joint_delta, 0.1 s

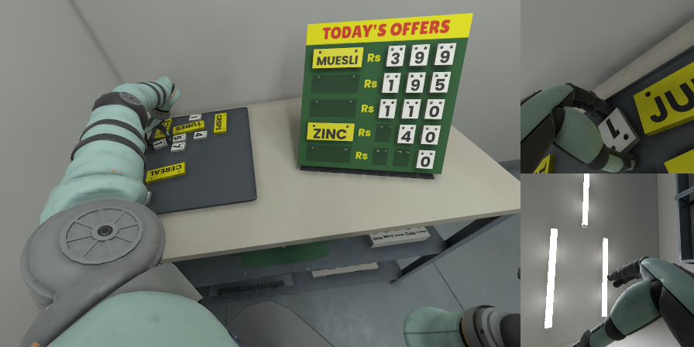R joints 10 11 -36 132 -134 -68 -128, 289 -112 315, 15 44 89, 5 -90 44, 81, tips 13 -10 103, 18 89 104, 3 90 105. L joints 71 81 -107 33 -110 103 -92, 332 756 17, -1 0 -100, 90 -43 -1, 56, tips 13 -5 105, 18 -74 106, 4 -74 105. Torso joints 212. Base. Head 39 42. Camera 141 55 481, 46 47 -76, 62 -78 -10

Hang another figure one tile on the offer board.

Rt500500500i500500500m500500500 L504506499514497500508501t500500500i500500500m500500500 B500500500
